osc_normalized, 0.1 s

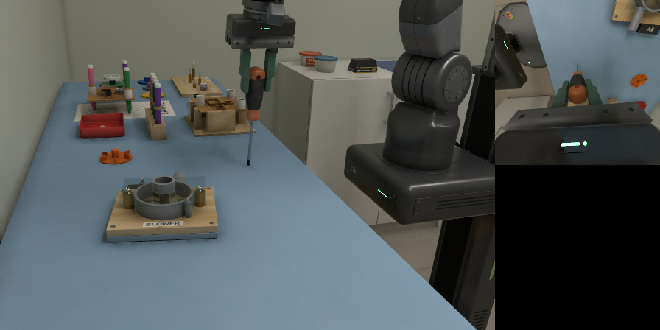R 444 15 993, 1 -15 -99, 100 3 0, 31. Base. Camera 682 799 1172, -26 -89 -38, -96 27 3

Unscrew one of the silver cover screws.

[-0.001, 0.006, 0.049, 0.000, 0.000, 0.000, 0.61, 0.000, 0.000, 0.000]
